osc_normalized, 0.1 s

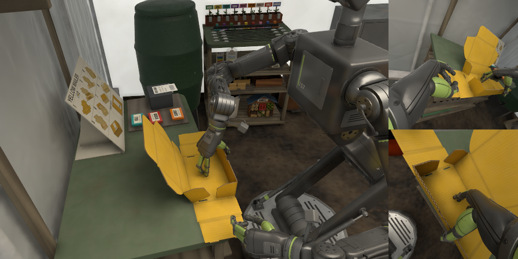R 425 21 815, -28 -13 -95, 86 41 -31, 96, tips 16 -8 123, 24 106 124, 6 107 125, -10 40 66, -21 39 60. L 418 296 849, 1 -92 -39, -100 -1 -1, 6, tips 20 -48 117, 22 -84 126, 5 -54 113, -10 -38 65, -21 -38 60. Base. Camera 639 728 1504, -15 -79 -59, -98 22 -3

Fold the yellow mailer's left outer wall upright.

[0.000, 0.000, 0.000, 0.000, 0.000, 0.000, -1.00, 0.000, 0.000, 0.000, 0.000, 0.000, 0.000, 0.000, 0.000, 0.000, 0.000, 0.000, 0.000, 0.000, 0.000, 0.000, -0.029, 0.027, -0.040, -0.081, -0.016, 0.057, 0.07, 0.001, 0.017, 0.003, 0.000, 0.000, 0.000, 0.000, 0.000, 0.000, 0.001, -0.009, -0.002, 0.000, 0.000, 0.000, 0.000, 0.000, 0.000]
